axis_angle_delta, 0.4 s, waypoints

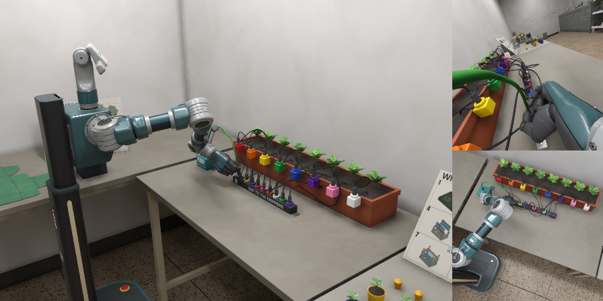R 602 -231 71, 76 -35 -55, -42 -91 0, 2, tips 18 34 106, 19 59 108, 6 44 74, -10 41 66, -22 39 60. Base. Camera -429 -1710 836, 51 78 -35, 83 -56 -4

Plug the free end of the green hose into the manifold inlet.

position: 0.1 0.2 -1.4; gripper: 0.0; thumb: 0.1 0.6 -0.3; index: 0.1 -0.6 -0.3; middle: 0.0 0.0 -0.2; ring: 0.0 0.0 -0.1; little: 0.0 0.0 -0.1
base: 0.0 0.0 0.0
